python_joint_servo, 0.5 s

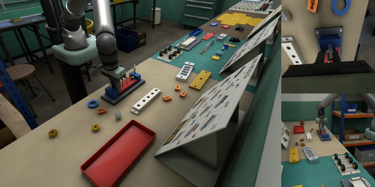R joints -2 45 -32 92 34 56 47, 573 -167 51, 0 11 -99, -100 1 0, 20. Torso joints 474. Camera 1042 -588 516, -48 62 -63, 79 61 0
arm.servo_j([-0.036, 0.780, -0.554, 1.608, 0.594, 0.969, 0.814])
arm.gripper.move(0.020)
torso.move(0.474)

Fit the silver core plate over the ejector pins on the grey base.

arm.servo_j([-0.041, 0.759, -0.564, 1.602, 0.579, 0.993, 0.821])
arm.gripper.move(0.026)
